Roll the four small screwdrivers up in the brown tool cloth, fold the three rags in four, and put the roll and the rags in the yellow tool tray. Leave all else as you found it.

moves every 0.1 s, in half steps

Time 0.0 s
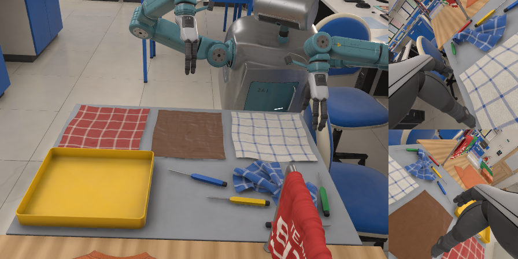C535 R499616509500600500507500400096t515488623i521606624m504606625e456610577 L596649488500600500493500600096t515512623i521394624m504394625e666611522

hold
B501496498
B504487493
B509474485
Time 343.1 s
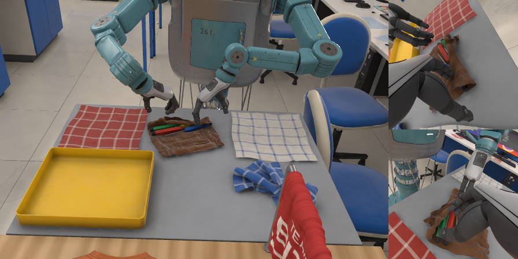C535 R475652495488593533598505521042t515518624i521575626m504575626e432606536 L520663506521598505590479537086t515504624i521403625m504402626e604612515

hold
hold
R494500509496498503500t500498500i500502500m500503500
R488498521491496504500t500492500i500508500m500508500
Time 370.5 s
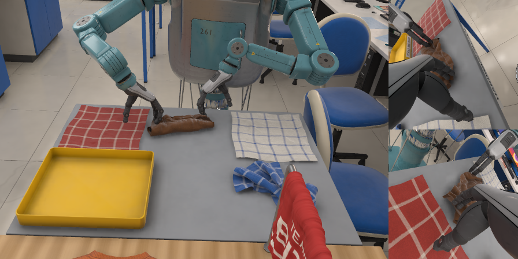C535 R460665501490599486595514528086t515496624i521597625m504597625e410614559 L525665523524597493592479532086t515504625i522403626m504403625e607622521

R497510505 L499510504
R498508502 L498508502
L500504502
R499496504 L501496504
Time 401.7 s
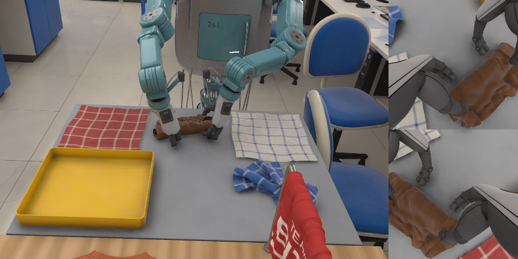C535 R486665488498573569536564433054t515513624i521581625m504583624e471599539 L514665497459571557492435576054t515487625i521420625m505418624e583612542

R506488480482500493500e433526511 L506488478482500493500m499495501e513488493
R501482484476500492500m500497500e408536522 L503482483476500490500m499501501e521492494
R500476492472500491500m500495500e408534528 L500476492472500491500m500506500e527494495
R502472498471500489500m500495500 L500472498470500492500m500506500
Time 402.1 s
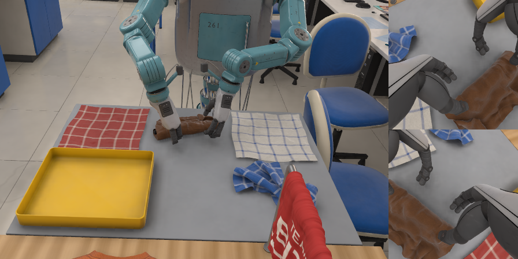C535 R487661484503585553540548422053t515513624i521581625m504582625e455606543 L515661493464584542489452587054t515487625i521420625m504417625e587610541

R500470502471500489500 L500470500469500490500m500504500
R499472504471500489500 L498472502471500489500
R499472506471500489500 L499472504472500491500
R500472508473500489500 L498472509474500491500
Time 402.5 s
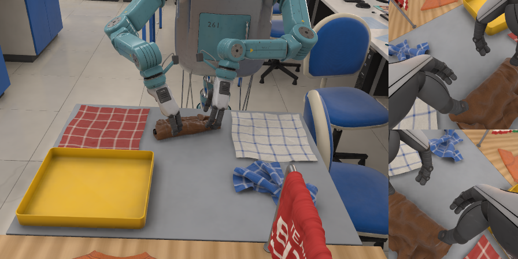C535 R487655484510593534543527414053t515513624i521581625m504581625e440610551 L515655493471593522486473595053t515487625i521420625m504419625e591608540

R498474511476500490500 L498474511476500490500
R498480509478500492500 L496480509478500494500
R498484509482500493500 L498484509483500495500
R499486506489500494500 L499486506489500496500
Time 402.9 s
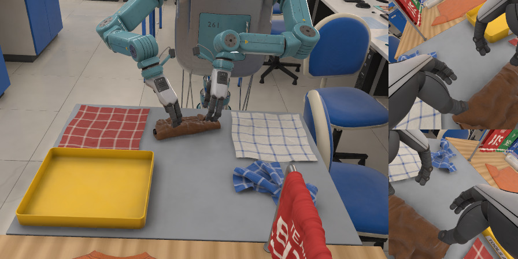C535 R487651485515597520544511411053t515513624i521581625m504581625e431613557 L515651495475597508485488598053t515487625i521420625m504419625e593607540

R499490506493500497500 L499490504493500495500
R498496502496500499500 L498496502495500497500
hold
hold
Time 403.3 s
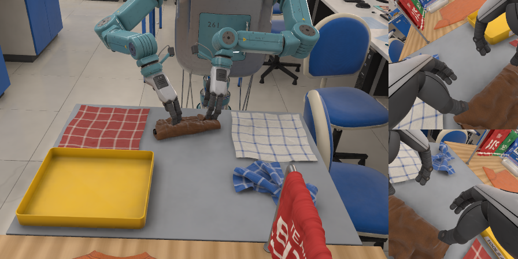C535 R487650486516597517544508411053t515513624i521581625m504581625e429613559 L515650495477597505484491598053t515487625i521420625m504419625e592606540

R501504506496498499500t500497500i500503500m500503500 L500506508496498499500t500503499i500496500m500497500
R500508512491496496500t500494500i500505500m500506500 L497508517491496498500t500505499i500494500m500494500
R498512519487496494500 L496512523487494496500t500505500
R498516521485496495500 L497516525485492495500e493508503
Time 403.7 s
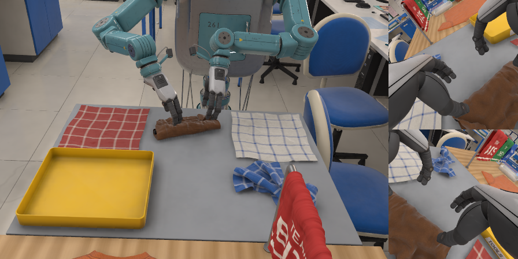C535 R486652488518598510546501411063t515508624i521585625m504586625e426615562 L514652498479598497481499598063t515492624i521414625m504414625e592608540

R498522521484496493500 L495520527482492493500e489510504
R498524521482496493500 L495524527482494493500e487514505
R497526517482496493500 L496528521483494495500
R498528513485498495500 L499528515485496495500
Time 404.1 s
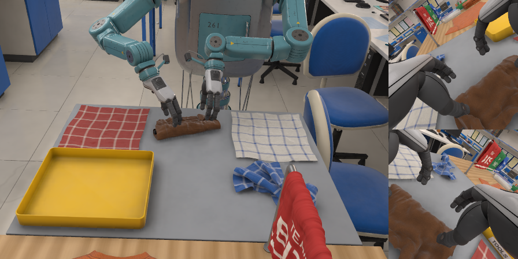C535 R486657492523597499548487413064t515508624i521586625m504586625e421619571 L514657503484597483476512596064t515493625i521414625m504414625e589611541

R498530511487498494500 L498530511487498494500
R498532509489500494500 L498532509489500494500
R499532504491500496500 L499532504491500496500
R500532502 L500530502
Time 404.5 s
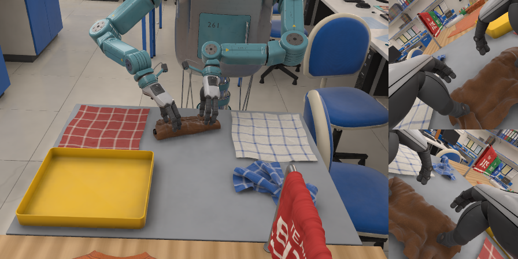C535 R486664493526596491548479415064t515507624i521586625m504586625e420623576 L514664504487596476477521595064t515493625i521414625m504414625e587615543

R500526500 L500526500498500498500
R500520500 L500520500
R500514500 L500514500
R502510500 L500510498
